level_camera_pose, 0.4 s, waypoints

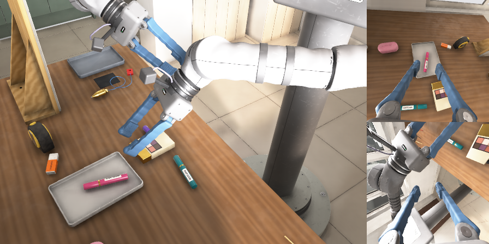R -16 448 666, 76 56 -33, -47 82 31, 45. L -118 550 525, -68 70 -22, -31 0 95, 45. Camera 682, 0 69 73, 100 0 0
R496612416576556467453582531045 L471637381432570478469500595045

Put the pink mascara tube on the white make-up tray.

done
